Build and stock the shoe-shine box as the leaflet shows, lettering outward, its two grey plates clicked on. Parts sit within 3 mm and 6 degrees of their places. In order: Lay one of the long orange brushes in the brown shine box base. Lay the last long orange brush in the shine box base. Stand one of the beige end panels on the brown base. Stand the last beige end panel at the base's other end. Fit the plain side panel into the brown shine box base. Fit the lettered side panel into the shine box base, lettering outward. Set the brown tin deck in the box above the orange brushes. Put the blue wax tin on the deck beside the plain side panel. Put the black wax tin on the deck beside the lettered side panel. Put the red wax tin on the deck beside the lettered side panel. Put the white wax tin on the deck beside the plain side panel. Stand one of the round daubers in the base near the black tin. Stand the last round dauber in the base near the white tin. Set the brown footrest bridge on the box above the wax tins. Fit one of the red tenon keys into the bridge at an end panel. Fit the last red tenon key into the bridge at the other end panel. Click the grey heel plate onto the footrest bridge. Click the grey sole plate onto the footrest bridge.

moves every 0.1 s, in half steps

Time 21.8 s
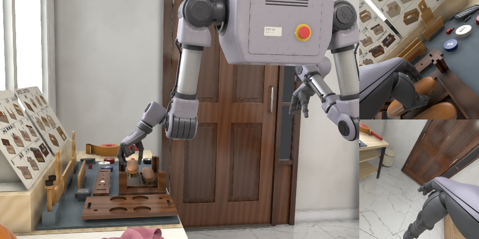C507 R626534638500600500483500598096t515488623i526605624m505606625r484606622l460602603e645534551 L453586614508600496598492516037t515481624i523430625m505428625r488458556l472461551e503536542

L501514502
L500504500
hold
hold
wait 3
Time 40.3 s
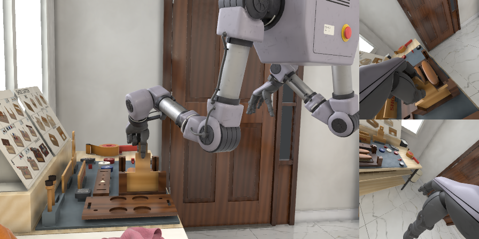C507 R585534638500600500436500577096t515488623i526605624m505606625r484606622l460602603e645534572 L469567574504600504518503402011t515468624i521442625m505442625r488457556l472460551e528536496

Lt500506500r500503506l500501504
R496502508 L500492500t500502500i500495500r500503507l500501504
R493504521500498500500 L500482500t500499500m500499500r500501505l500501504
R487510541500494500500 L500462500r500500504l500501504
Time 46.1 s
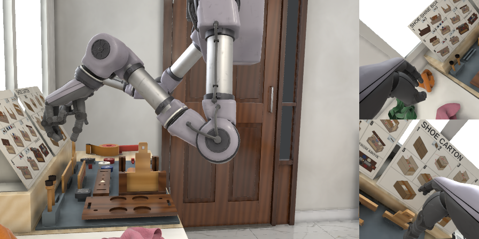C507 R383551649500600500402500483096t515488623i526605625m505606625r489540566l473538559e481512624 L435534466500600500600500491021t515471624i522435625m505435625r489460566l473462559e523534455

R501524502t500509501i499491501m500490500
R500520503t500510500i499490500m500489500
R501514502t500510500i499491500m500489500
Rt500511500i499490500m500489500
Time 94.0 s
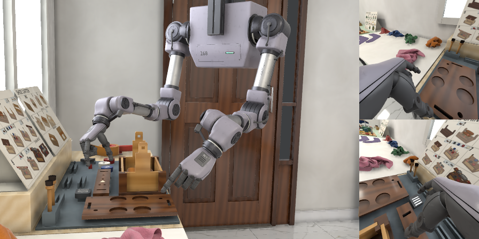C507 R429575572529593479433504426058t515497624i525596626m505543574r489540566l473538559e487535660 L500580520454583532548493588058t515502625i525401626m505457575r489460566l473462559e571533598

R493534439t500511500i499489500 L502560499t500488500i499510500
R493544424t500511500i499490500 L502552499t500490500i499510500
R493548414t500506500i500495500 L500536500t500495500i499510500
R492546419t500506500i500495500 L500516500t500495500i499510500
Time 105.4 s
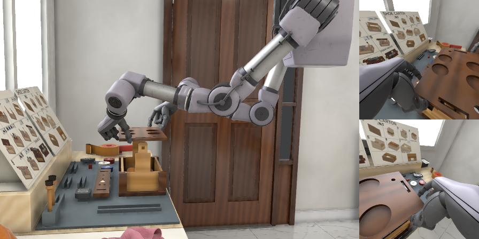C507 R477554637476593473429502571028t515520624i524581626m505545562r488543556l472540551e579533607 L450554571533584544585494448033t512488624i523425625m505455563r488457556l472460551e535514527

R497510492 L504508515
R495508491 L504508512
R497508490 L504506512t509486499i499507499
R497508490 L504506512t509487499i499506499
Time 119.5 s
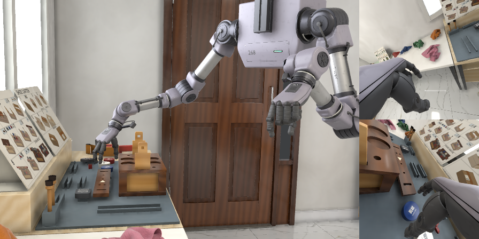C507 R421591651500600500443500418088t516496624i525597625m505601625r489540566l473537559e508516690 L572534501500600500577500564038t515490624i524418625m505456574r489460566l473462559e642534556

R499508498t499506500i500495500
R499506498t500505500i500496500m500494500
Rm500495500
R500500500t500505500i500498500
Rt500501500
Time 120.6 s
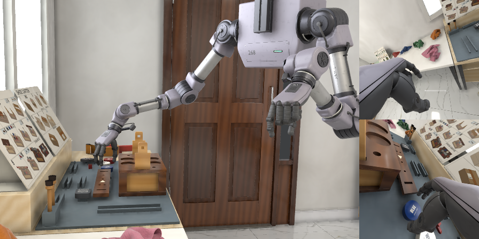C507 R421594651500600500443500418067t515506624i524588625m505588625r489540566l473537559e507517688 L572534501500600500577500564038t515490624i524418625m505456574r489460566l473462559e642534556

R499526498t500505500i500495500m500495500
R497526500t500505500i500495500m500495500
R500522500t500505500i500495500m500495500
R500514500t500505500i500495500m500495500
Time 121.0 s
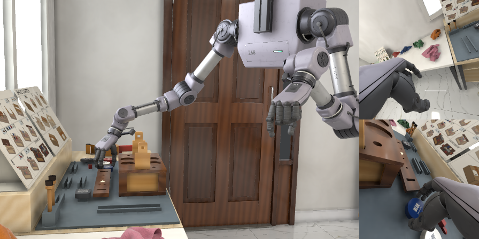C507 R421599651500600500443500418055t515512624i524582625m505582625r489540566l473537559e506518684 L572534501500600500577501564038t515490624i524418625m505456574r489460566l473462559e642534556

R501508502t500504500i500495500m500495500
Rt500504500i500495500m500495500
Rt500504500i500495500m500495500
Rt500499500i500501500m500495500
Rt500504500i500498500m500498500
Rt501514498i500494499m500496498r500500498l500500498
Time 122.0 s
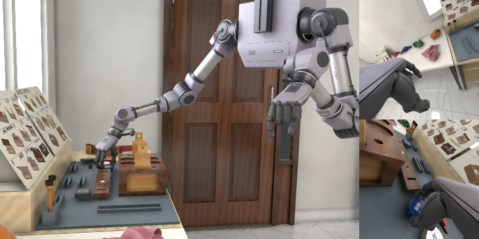C507 R421600651500600500443500418046t515516624i523577625m505577625r489540562l473537556e506518683 L572534501500600500577500564038t515490624i524418625m505456574r489460566l473462559e642534556

R497490500i499488498r500500497l500500498
R499474498499502498500m500489497r500501497l500500498
R499452493500506500500
R499432483500514500500r500501498l500501498
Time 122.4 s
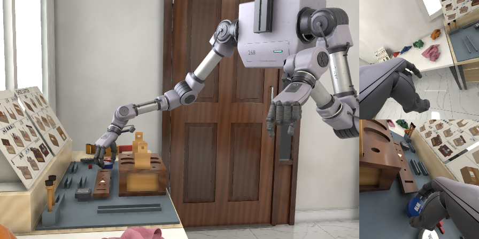C507 R421596650501600500442500419045t515516624i523576625m505576625r488541559l473537554e507517687 L572534501500600500577500564038t515490624i524418625m505456574r489460566l473462559e642534556

R497422461500530500500
R496420444500544500500r500501498l500501498
R500436433500552500500
R502450432500556500500
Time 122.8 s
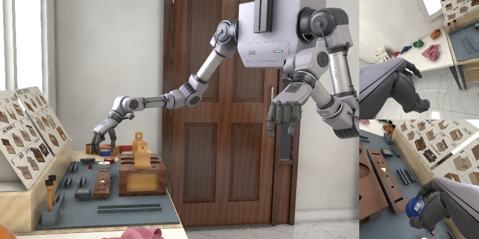C507 R420578640500600501420501440045t515516624i523576625m505576625r488542556l473539552e512520688 L572534501500600500577500564038t515490624i524418625m505456574r489460566l473462559e642534556

R505462432500560500500r500501499l500501499
R507470435500560500500
R513478436500558500500
R518484439500558500500
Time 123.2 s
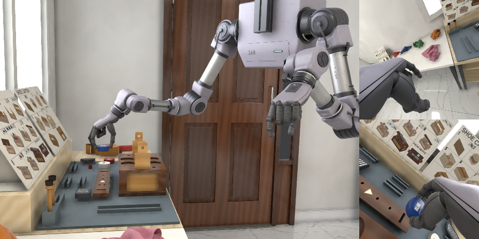C507 R422571626500600500402500480045t515516624i523576625m505576625r488543555l472540551e517528670 L572534501500600500577500564038t515490624i524418625m505456574r489460566l473462559e642534556

R524488440502558499500
R526490443502556499500
R530492445502558499500
R534496447502558499500
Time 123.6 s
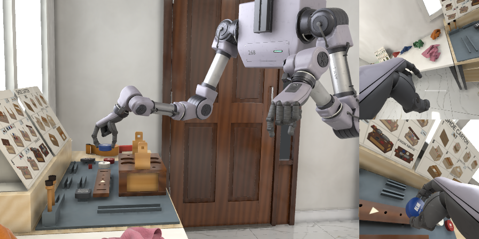C507 R426568615500600500402500518045t515516624i523576625m505576625r488543555l472540551e522531648 L572534501500600500577501564038t515490624i524418625m505456574r489460566l473462559e642534556

R537500450502558499500
R541502452502558499500
R546502455502558499500
R550504457500556497500
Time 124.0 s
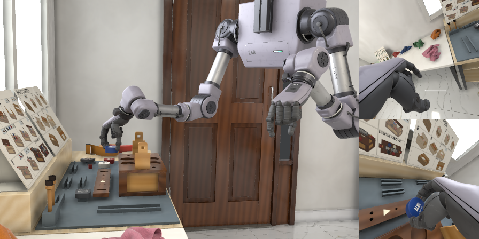C507 R435568604500600500419500559045t515516624i523576625m505576625r488543555l472540551e525528630 L572534501500600500577501564038t515490624i524418625m505456574r489460566l473462559e642534556

R553506460499556498500
R555508464500556500500
R553512470502550499500
R547514475500544497500
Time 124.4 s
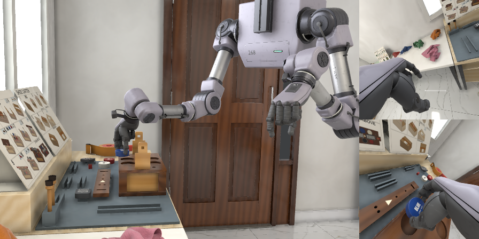C507 R448569595500600500454500589045t515516624i523576625m505576625r488543555l472540551e527524618 L572534501500600500577500564038t515490624i524418625m505456574r489460566l473462559e642534556

R532518485500528497500
R517516492500514500500
R508512497500506500500
hold
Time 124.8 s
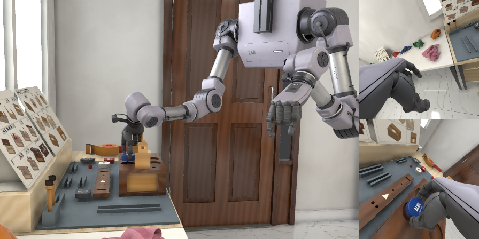C507 R453573593501600500468501595045t515516624i523576625m505576625r488543555l472540551e528523616 L572534501500600500577500564038t515490624i524418625m505456574r489460566l473462559e642534556

hold
hold
hold
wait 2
R500504500
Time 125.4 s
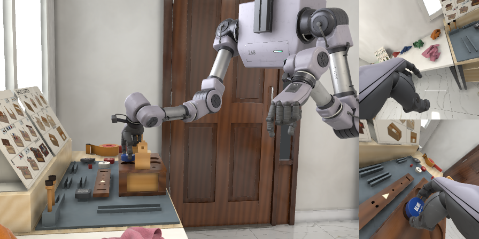C507 R453573593501600500468501595045t515516624i523576625m505576625r488543555l472540551e527523616 L572534501500600500577500564038t515490624i524418625m505456574r489460566l473462559e642534556

R499508498t503523495l500501500
R499510498498500501500
R500508500
R500510500
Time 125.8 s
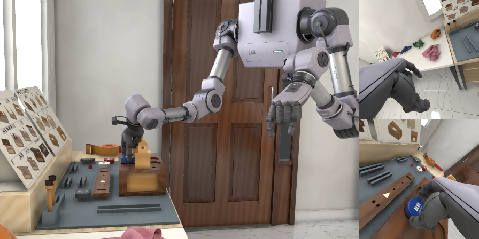C507 R453575593501600499468501595045t516516624i523577625m505576625r488543555l472540551e527523616 L572534501500600500577500564038t515490624i524418625m505456574r489460566l473462559e642534556

R500512500
R500510500
R500510500
R500508500
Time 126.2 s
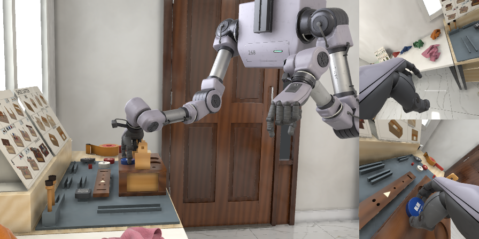C507 R453577593501600499468501595045t516516624i523577625m505576625r488543555l472540551e527523616 L572534501500600500577500564038t515490624i524418625m505456574r489460566l473462559e642534556

R500506500
hold
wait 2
R500500500t501511499i500494500m500495499
Rt500499500i500499500m500499500
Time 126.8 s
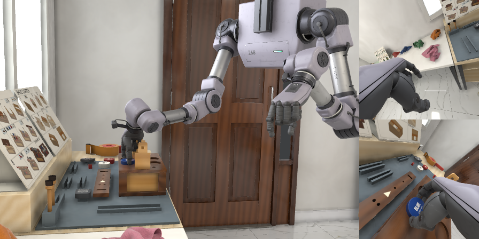C507 R452578593500600499468501595046t516515624i523577625m505576625r488543555l472540551e527523616 L572534501500600500577500564038t515490624i524418625m505456574r489460566l473462559e642534556

Ri500501500m500501500
R500500500
Rt500501500i500501500m500501500
Rt500499500i500502500m500502500
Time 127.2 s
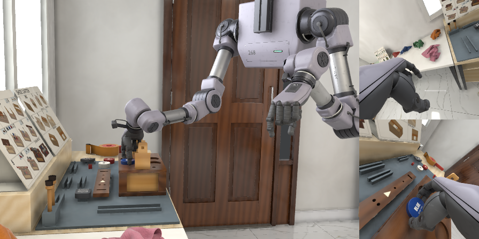C507 R452578593500600499468501595049t515513624i523578625m505577625r488543555l472540551e527523616 L572534501500600500577500564038t515490624i524418625m505456574r489460566l473462559e642534556

Rt500496500i501505500m500506500r500500501
Rt500495500i501507500m500507500r500498505l500498504
Rt499500500i500501500m500502500r500497506l501498505
R500492500t500499500i500502500m500503500r500498506l501498505
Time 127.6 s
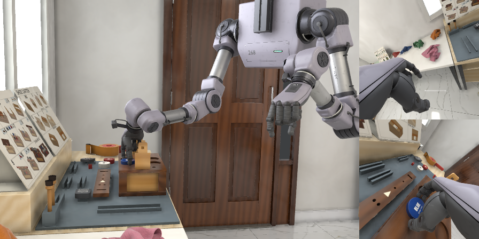C507 R452577593501600499468501595058t515510624i524583625m505583625r489540561l473538555e527523616 L572534501500600500577500564038t515490624i524418625m505456574r489460566l473462559e642534556

R500482500t500496500i500504500m500505500r500499505l500499504
R492470509t500492500i501509500m500508500r500500504
R479460525t500493500m500507500l500500502
R462464548501502502500
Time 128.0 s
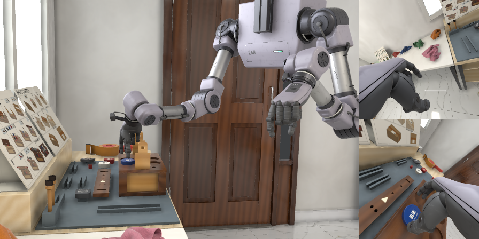C507 R449570596500600499468501595073t515503624i525591625m505591625r489540565l473538559e526523617 L572534501500600500577500564038t515490624i524418625m505456574r489460566l473462559e642534556

R446474571501504502500t500498500r500500501l500500501
R440486586
R443494592502504499500
R449502594
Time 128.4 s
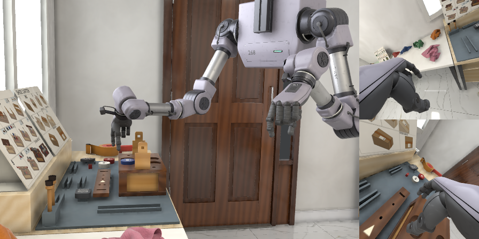C507 R437568615501600500471501596075t515502624i525592625m505592625r489540566l473538559e517525628 L572534501500600500577501564038t515490624i524418625m505456574r489460566l473462559e643534556

R456506599500504500500
R467510600500504500500
R477514606500506500500
R488516604
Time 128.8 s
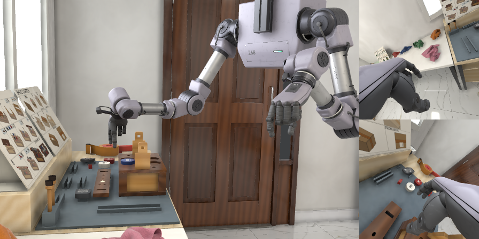C507 R431570638501600499474501597075t515502624i525592625m505592625r489540566l473538559e512526645 L572534501500600500577501564038t515490624i524418625m505456574r489460566l473462559e643534556

R501520607501504502500
R515522606501506502500
R525524603500506500500
R536526597500504500500
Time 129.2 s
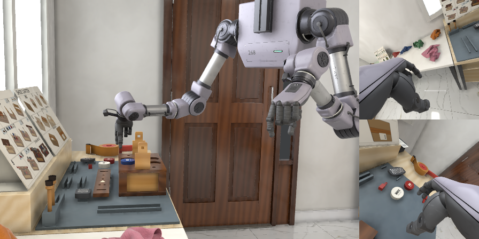C507 R435575660500600499477501597075t515502624i525592625m505592625r489540566l473538559e515528666 L572534501500600500577500564038t515490624i524418625m505456574r489460566l473462559e643534556

R546528594500504500500
R557528588502504499500
R562530584502504499500
R568532579500504500500
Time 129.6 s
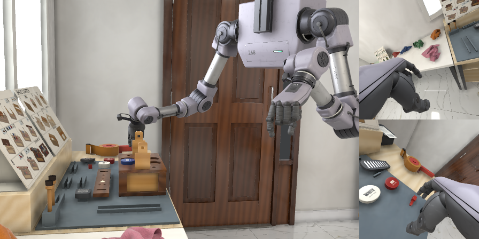C507 R447582679500600500480500598075t515502624i525592625m505592625r489540566l473538559e525526688 L572534501500600500577500564038t515490624i524418625m505456574r489460566l473462559e643534556

R571534574500504500500
R568534563
R561534551500502500500
R542530533
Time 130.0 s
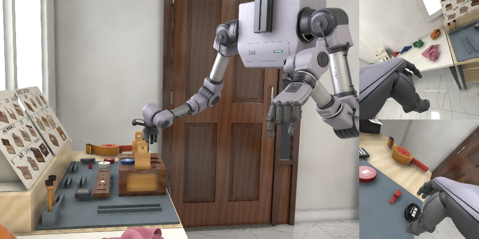C507 R462589692500600500482500598075t515502624i525592625m505592625r489540566l473538559e535521704 L572534501500600500577500564038t515490624i524418625m505456574r489460566l473462559e642534556

R523526520
R509516508
hold
R500500500
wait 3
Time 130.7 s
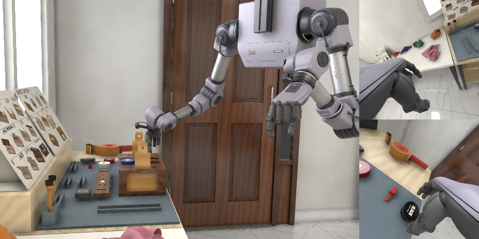C507 R464592694500600500482500598075t515502624i525592625m505592625r489540566l473538559e538520705 L572534501500600500577500564038t515490624i524418625m505456574r489460566l473462559e642534556

hold
R499506498500502500500t500503500i500498500m500498500
R499512498t500505500i500495500m500495500
R500520497t500505500m500495500
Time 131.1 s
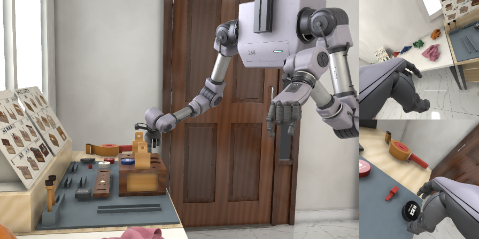C507 R463594693500600500483500599068t515505624i524588625m505589625r489540566l473538559e538521704 L572534501500600500577501564038t515490624i524418625m505456574r489460566l473462559e642534556

R502528499t500505500i500495500m500495500
R500526497t500505500i500495500m500495500
R499520498t500505500i500495500m500495500
R498514501t500504500i500495500m500495500
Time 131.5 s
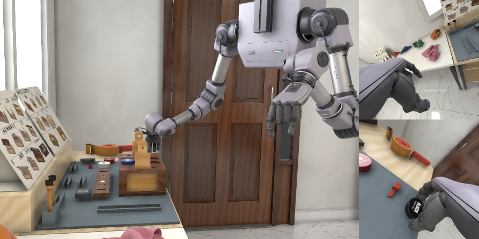C507 R463599693500600500483500599057t515511624i524582625m505583625r489540566l473538559e539524700 L572534501500600500577501564038t515490624i524418625m505456574r489460566l473462559e642534556

R501508502t500504500i500495500m500495500
Rt500504500i500495500m500495500
Rt500504500i500495500m500495500
Rt500499500i500499500m500495500
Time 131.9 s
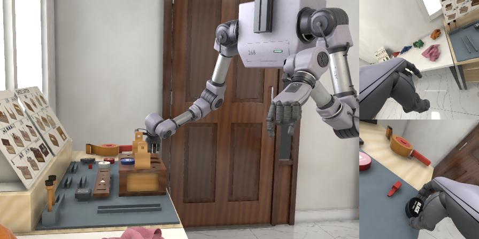C507 R463600693500600500483500599049t515513624i523578625m505577625r489540566l473538559e539524700 L572534501500600500577500564038t515490624i524418625m505456574r489460566l473462559e642534556

Rt501500500m500499500
Rt501509499i500496499m500497499r500500499l500500499
Rt501519498i499492499m500494498r500500497l500500497
Rt501523496i499489498m500491497
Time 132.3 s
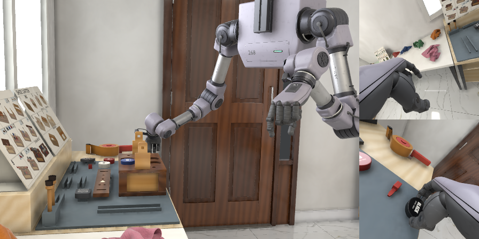C507 R463600693500600500483500599046t515515624i523577625m505576625r489540564l473538557e539524700 L572534501500600500577500564038t515490624i524418625m505456574r489460566l473462559e642534556

Rr500500497l500500498
Rt501522496i499487498m500489497r500500497l500500498
R503490498500498500500l500500498
R509480493500492500500r500500497l500500498
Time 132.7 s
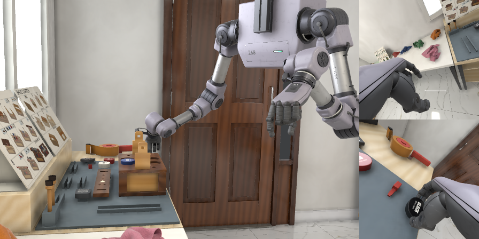C507 R464598693500600500482500598046t514515624i523577625m505576625r489540561l473538555e539524700 L572534501500600500577500564038t515490624i524418625m505456574r489460566l473462559e642534556

R526474482500478500500
R545472470500464500500i499488498r500501497l500501498
R559472458500452500500
R564472452499446498500
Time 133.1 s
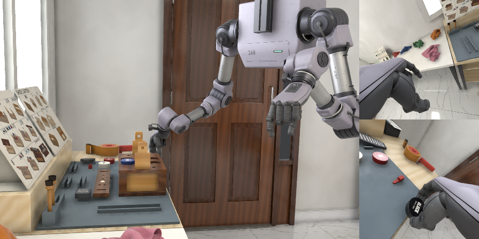C507 R472593686500600500458500591046t514515624i523577625m505576625r488541558l473539553e550522705 L572534501500600500577500564038t515490624i524418625m505456574r489460566l473462559e642534556

R560472450499444498500t503522495r500501498l500501498
R556472448498442501500
R550474447498442501500
R549474446498442501500
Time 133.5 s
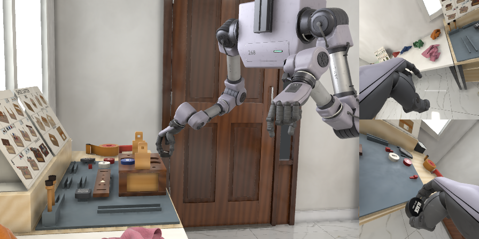C507 R486586674500600500420500560046t515515624i523577625m505576625r488542556l472539551e568519707 L572534501500600500577500564038t515490624i524418625m505456574r489460566l473462559e642534556

R542476446498444501500
R538476445499442498500
R532476444499442498500
R528476442497442500500
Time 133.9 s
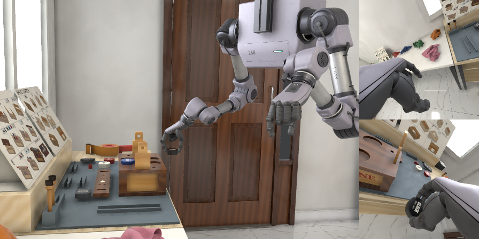C507 R494580661500600500402500521046t515515624i523577625m505576625r488542556l472539551e581516706 L572534501500600500577500564038t515490624i524418625m505456574r489460566l473462559e642534556

R524478443497444500500
R518480442497442500500
R513480439497442500500
R508480440499442498500
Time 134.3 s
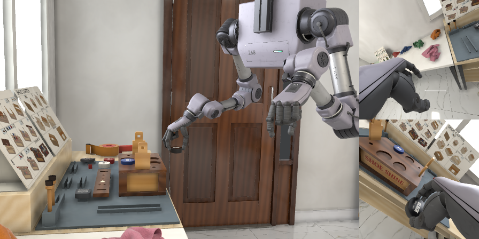C507 R497575649500600499403500478046t515515624i523577625m505576625r488542556l472539551e586515703 L572534501500600500577500564038t515490624i524418625m505456574r489460566l473462559e642534556

R504480438498442497500
R500482439496442498500
R494482438499442498500
R489482435499442498500
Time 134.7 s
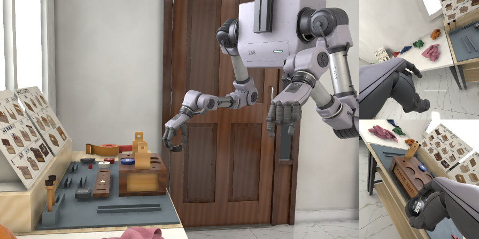C507 R497571635501600499421500438046t515515624i523577625m505576625r488542556l472539551e580519701 L572534501500600500577500564038t515490624i524418625m505456574r489460566l473462559e642534556

R485484436498442497500
R482484435498442497500
R476486435499442498500
R471488431499442498500
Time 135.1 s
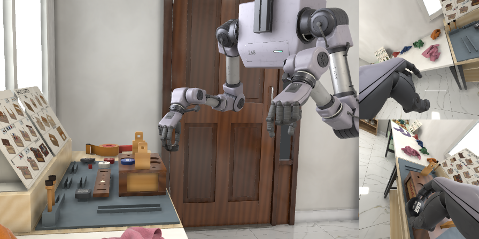C507 R493568621501600499455500411046t515515624i523577625m505576625r488542556l472539551e564526697 L572534501500600500577501564038t515490624i524418625m505456574r489460566l473462559e642534556

R466488432500442497500
R462492433500442497500
R455496431500442497500
R454500432500444497500
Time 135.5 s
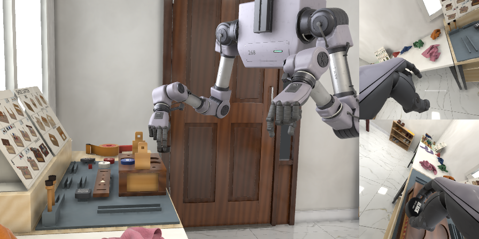C507 R485567608502600501492501400046t515515624i523577625m505576625r488542556l472539551e545533683 L572534501500600500577501564038t515490624i524418625m505456574r489460566l473462559e642534556

R454510439500450497500
R459520448499458498500
R477524467499474498500
R491522489500488500500
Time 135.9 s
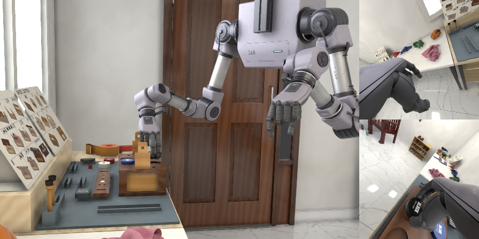C507 R477571597504600501523500403046t515515624i523577625m505576625r488542556l472539551e532534666 L572534501500600500577501564038t515490624i524418625m505456574r489460566l473462559e642534556

R500514500
hold
hold
R500500500
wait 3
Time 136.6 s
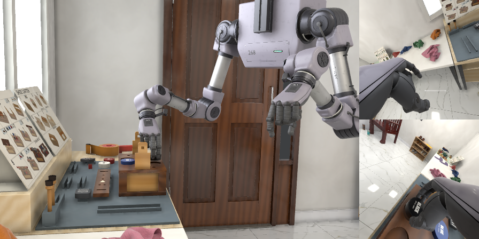C507 R477572597503600501524500403046t515515624i523577625m505576625r488542556l472539551e532534665 L572534501500600500577500564038t515490624i524418625m505456574r489460566l473462559e642534556

R499504498498502501500
R499508498497504502500
R500512500
R498512501
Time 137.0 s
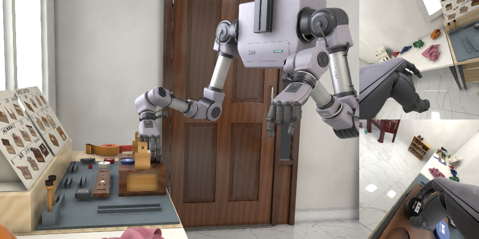C507 R477574597502600500522499403046t515515624i523577625m505576625r488542556l472539551e533535665 L572534501500600500577500564038t515490624i524418625m505456574r489460566l473462559e642534556

R498510501
R500510500
R500510500
R499508498
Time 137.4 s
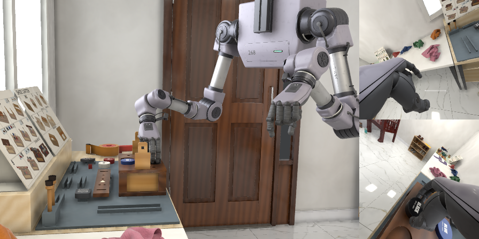C507 R477576597502600500522499403046t515515624i523577625m505576625r488542556l472539551e533535665 L572534501500600500577500564038t515490624i524418625m505456574r489460566l473462559e642534556

R499506498
R502506499
hold
hold
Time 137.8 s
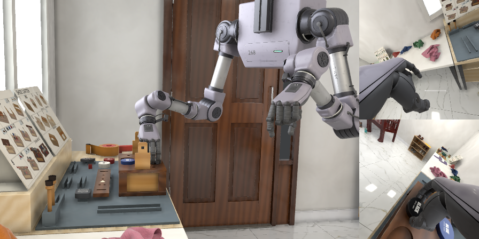C507 R477578597502600500522499403046t515515624i523577625m505576625r488542556l472539551e534535665 L572534501500600500577500564038t515490624i524418625m505456574r489460566l473462559e642534556

hold
Rt502517498i499491499m500492498r500501500l500501500
R500498500t501506500i500497500m500497500
Rt500499500i500501500m500501500r500499500l500499500
Rr500499500l500499500
